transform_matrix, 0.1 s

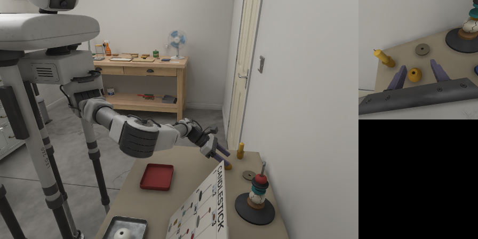R 794 75 63, 82 -9 -57, -11 -99 1, 62. Base. Camera 692 -688 617, -12 89 -44, 99 14 0
matrix: 0.568 -0.106 0.816 0.794 -0.051 -0.994 -0.093 0.075 0.821 0.011 -0.571 0.063; gripper: 0.062
base: 0.000 0.000 0.000

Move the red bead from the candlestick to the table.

matrix: 0.566 -0.149 0.811 0.804 -0.076 -0.989 -0.129 0.030 0.821 0.011 -0.571 0.092; gripper: 0.057
